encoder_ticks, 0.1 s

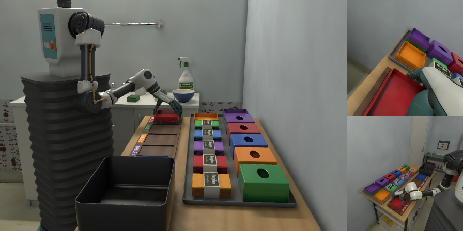R joints -19 12 125 -17 -78 59, 329 -337 41, 10 6 -99, 64 -77 2, 96, tips 15 -19 119, 21 111 122, 4 109 124, -12 110 120, -28 102 104. Torso joints 399. Base. Camera -765 -1486 486, 67 68 -28, 71 -70 -1
1831,2188,3466,1855,1161,2718,96,15,-19,119,21,111,122,4,109,124,-12,110,120,-28,102,104,399,0,0,2048

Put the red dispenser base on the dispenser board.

1823,2186,3466,1848,1175,2716,96,14,-10,121,21,100,126,5,105,124,-12,107,121,-28,102,104,399,0,0,2048
